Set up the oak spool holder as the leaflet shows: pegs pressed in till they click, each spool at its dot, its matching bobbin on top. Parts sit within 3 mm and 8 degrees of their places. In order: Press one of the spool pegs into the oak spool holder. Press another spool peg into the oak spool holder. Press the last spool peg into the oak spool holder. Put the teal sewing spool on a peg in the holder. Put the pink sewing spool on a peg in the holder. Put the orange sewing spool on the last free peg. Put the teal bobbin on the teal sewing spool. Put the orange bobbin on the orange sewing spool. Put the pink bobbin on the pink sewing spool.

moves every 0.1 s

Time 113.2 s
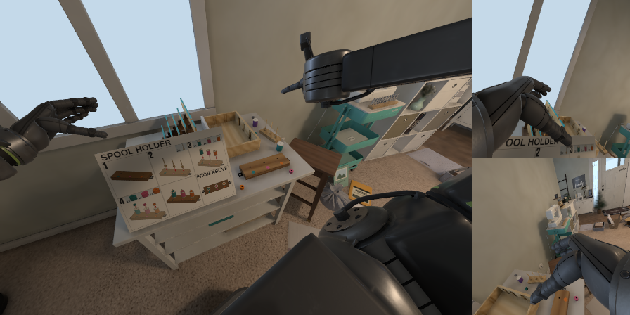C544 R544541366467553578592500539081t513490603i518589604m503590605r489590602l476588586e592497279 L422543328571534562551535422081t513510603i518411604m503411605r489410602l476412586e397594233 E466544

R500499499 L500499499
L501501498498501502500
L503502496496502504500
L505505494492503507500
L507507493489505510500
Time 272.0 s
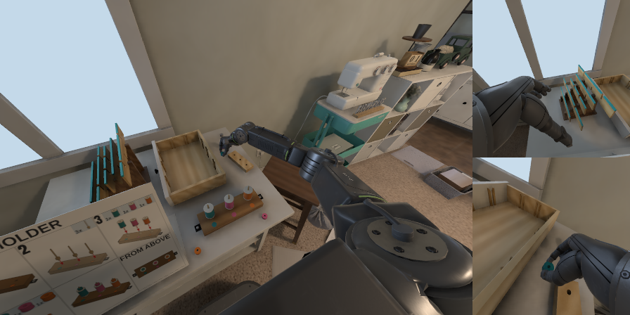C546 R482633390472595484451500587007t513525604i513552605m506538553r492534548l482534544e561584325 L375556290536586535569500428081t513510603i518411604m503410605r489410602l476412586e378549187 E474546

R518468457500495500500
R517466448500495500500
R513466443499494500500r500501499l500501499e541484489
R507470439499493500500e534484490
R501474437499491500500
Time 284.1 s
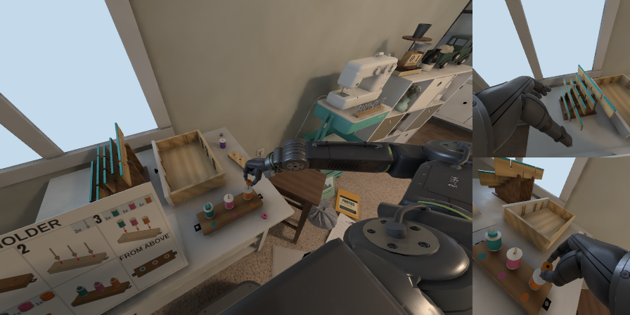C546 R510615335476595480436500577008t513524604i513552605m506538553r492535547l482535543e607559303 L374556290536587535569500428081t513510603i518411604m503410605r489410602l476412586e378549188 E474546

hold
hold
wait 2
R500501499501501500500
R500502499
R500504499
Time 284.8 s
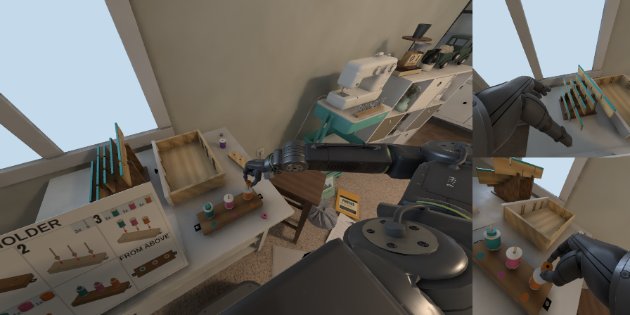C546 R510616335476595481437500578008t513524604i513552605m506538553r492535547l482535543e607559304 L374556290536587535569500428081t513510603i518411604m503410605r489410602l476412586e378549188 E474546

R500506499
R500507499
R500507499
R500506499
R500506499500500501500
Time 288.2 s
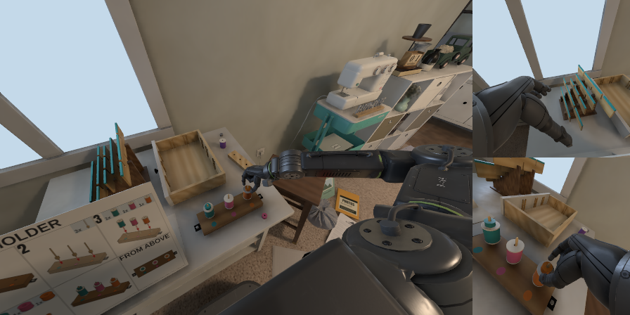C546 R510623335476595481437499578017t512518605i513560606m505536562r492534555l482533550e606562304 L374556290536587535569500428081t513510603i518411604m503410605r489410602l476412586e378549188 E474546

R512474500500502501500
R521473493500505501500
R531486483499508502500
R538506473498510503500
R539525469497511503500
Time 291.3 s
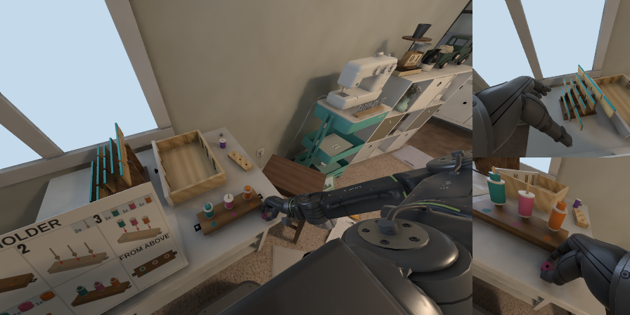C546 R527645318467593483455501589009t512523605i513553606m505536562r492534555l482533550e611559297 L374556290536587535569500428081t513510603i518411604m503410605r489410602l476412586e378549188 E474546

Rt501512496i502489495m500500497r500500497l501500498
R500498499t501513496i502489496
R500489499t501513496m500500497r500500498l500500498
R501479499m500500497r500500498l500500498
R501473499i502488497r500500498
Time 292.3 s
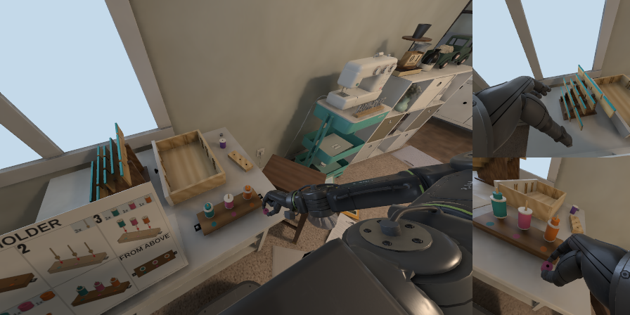C546 R527635318467593483455501589007t512525604i513553606m505537555r492534549l482534544e614553293 L374556290536587535569500428081t513510603i518411604m503410605r489410602l476412586e378549188 E474546

hold
R499489504500499500500m500501499r500501499l500501499
R497478511500498500500
R493462519500496500500
R488452523500495500500
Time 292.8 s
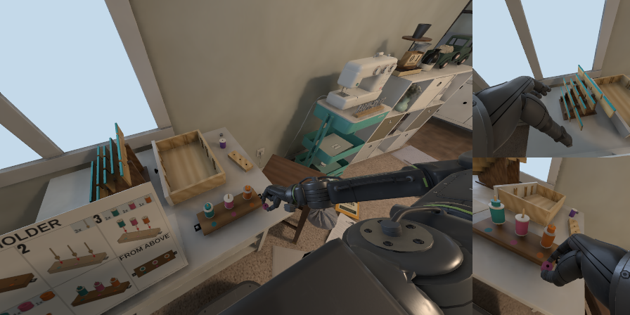C546 R526629321468593482453501588008t513525604i513552606m505538553r492535548l482535543e614551292 L374556290536587535569500428081t513510603i518411604m503410605r489410602l476412586e377549188 E474546

R481446525501494501500
R475446523500493501500r500501499
R465454516500489501500
R457466508500484501500
R449483498500481501500e472527542
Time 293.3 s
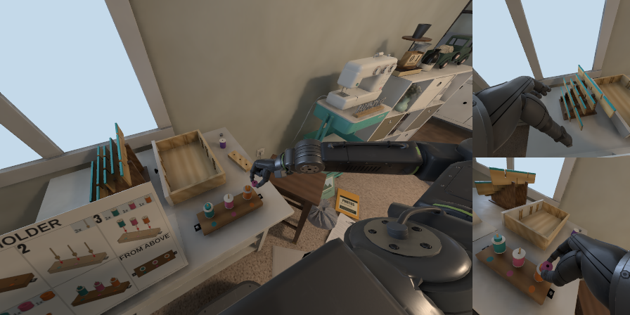C546 R513608330470593478441500581008t513525604i513552606m505538553r492535547l482535543e611553298 L374556290536587535569500428081t513510603i518411604m503410605r489410602l476412586e377549188 E474546

R445498490500481501500
R451510487500484501500
R463518488500489501500
R478520492501494500500
R489519495
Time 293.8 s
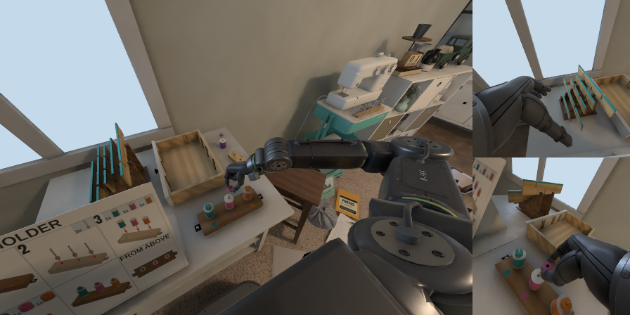C546 R494612326475593472425500566008t513525604i513552606m505538553r492535547l482535543e598565313 L375556290536587535569500428081t513510603i518411604m503410605r489410602l476412586e378549188 E474546

R496514497
R499508499
R501504499
hold
hold
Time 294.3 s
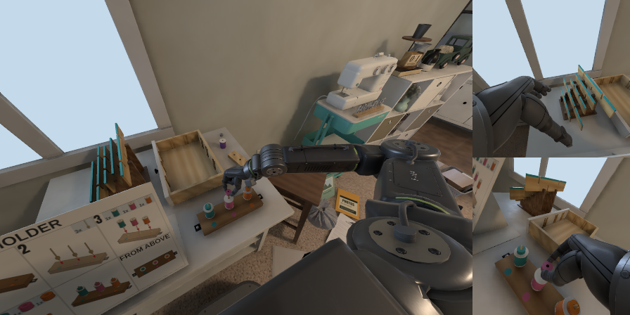C546 R493616325476593472424500565008t513525604i513552606m505538553r492535547l482535543e596567314 L374556290536587535569500428081t513510603i518411604m503410605r489410602l476412586e378549188 E474546

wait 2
R500501501
R500502502499501501500
R500504501
R500505500
R501506499
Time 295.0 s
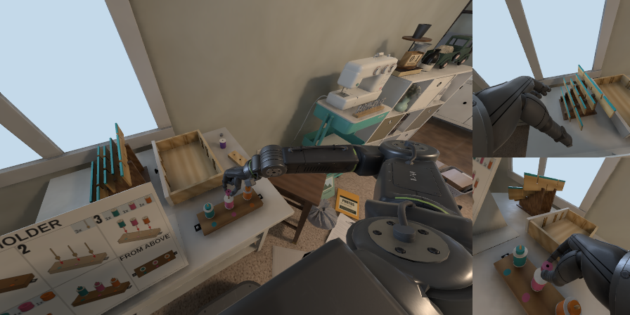C546 R493617326475592471425500566008t513525604i513552606m505538553r492535547l482535543e596567314 L374556290536587535569500428081t513510603i518411604m503410605r489410602l476412586e378549188 E474546

R501507499
R501507499
R501506499t500511497r500501500
R501506499
R501506499
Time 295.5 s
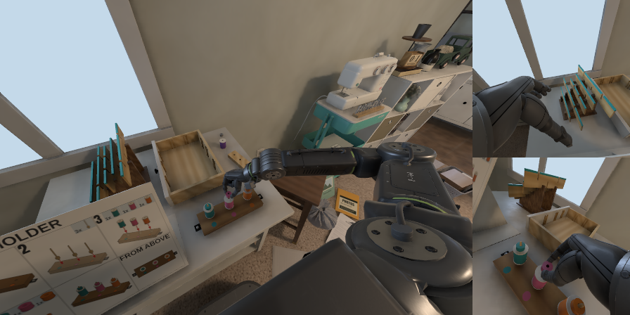C546 R493620326475592471425500566008t512525604i513552606m505538553r492536547l482535543e596568314 L374556290536587535569500428081t513510603i518411604m503410605r489410602l476412586e378549188 E474546

R501507499
R501507500
R500507500
R500506500
hold
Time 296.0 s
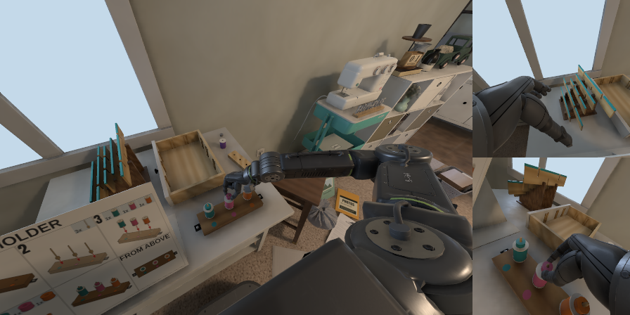C546 R493623326475592471425500566008t512525604i513552606m505538553r492536547l482535543e595570314 L374556290536587535569500428081t513510603i518411604m503410605r489410602l476412586e378549188 E474546

R501501499
hold
hold
Rt501506499i501494498
Rt501500500i500499500
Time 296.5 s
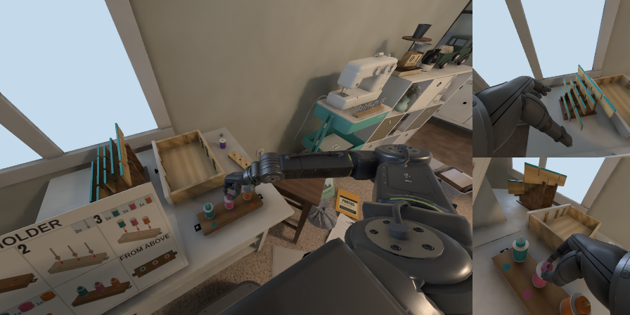C546 R493624326475592471425500566008t512524604i513552606m505538553r492536547l482535543e595570313 L374556290536587535569500428081t513510603i518411604m503410605r489410602l476412586e378549188 E474546

Rt500499500i500501500
Rt500499500i500502500
Rt500498500i500502500
Rt500498500i500503500
Rt500495500i500506500m500499503r500499503l500500502
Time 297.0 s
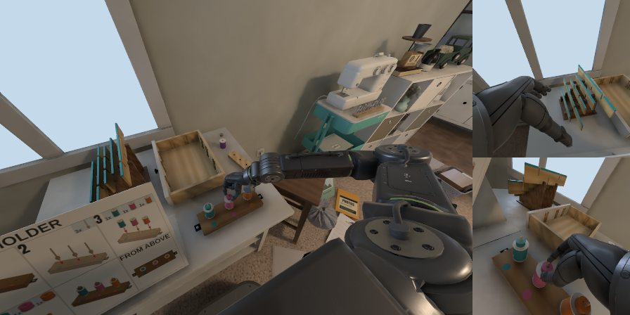C546 R493624326475592471425500566012t512522604i513555606m505538553r492536547l482535543e595570313 L374556290536587535569500428081t513510603i518411604m503410605r489410602l476412586e378549188 E474546

Rt501497500m500498504l500499503
Rm500499506r500498506l500498505
Rm500500505r500500503l500499503
Ri500500499m500501505r500500503l500500503
Rr500500502
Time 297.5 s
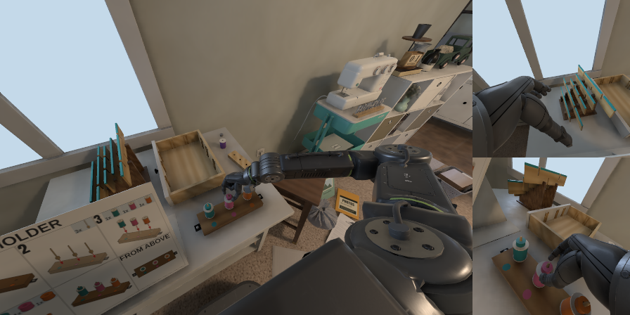C546 R493624326475592471425500566017t513519604i513561606m505536561r492535553l482533548e595570313 L374556290536587535569500428081t513510603i518411604m503410605r489410602l476412586e378549188 E474546

hold
Rr500500501l501500501
Rr500500501
hold
R502494501r500499501
R505484504
R510472509500500501500t500494500i500505500
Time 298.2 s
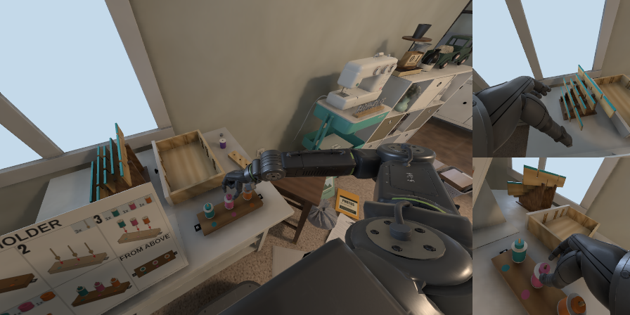C546 R493622326475592471425500566018t513519604i513561605m505537562r492534555l482533549e596569313 L374556290536587535569500428081t513510603i518411604m503410605r489410602l476412586e378549188 E474546

R517463514499500501500
R525459519498500502500
R532458524497500503500
R536459527496500503500
R537460527495500504500
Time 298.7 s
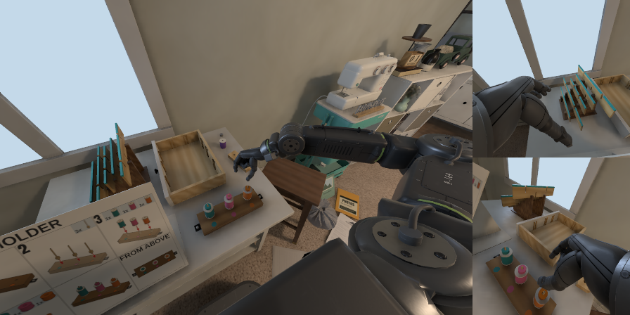C546 R506603337472590468425500566026t512513604i513566605m505537562r492534555l482533549e604559307 L374556290536586535569500428081t513510603i518411604m503410605r489410602l476412586e378549188 E474546

R533465524496500504500
R526473518497500503500
R517482511
R509491505
hold
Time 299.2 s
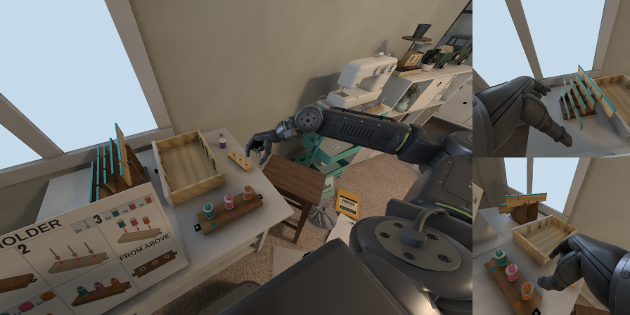C546 R514594343469588465425500566026t512513604i513566605m505537562r492534555l482533549e608554302 L374556290536587535569500428081t513510603i518411604m503410605r489410602l476412586e378549188 E474546

hold
hold
hold
hold
hold
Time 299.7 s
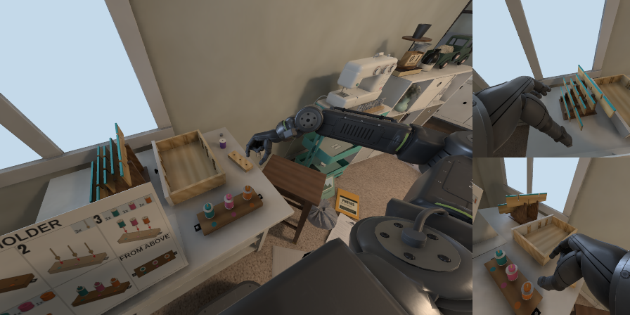C546 R514594343469588465425500566026t512513604i513566605m505537562r492534555l482533549e608554302 L374556290536587535569500428081t513510603i518411604m503410605r489410602l476412586e378549188 E474546

hold
hold
hold
hold
hold
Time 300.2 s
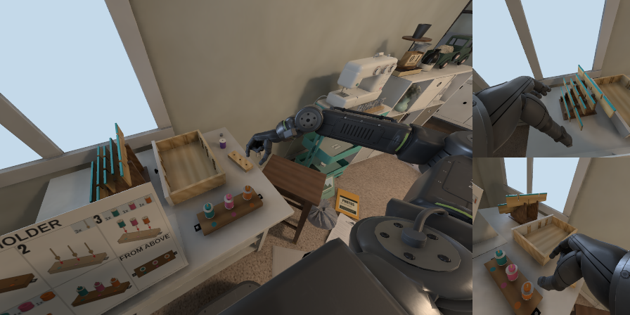C546 R514594343469588465425500566026t512513604i513566605m505537562r492534555l482533549e608554302 L374556290536587535569500428081t513510603i518411604m503410605r489410602l476412586e378549188 E474546

done
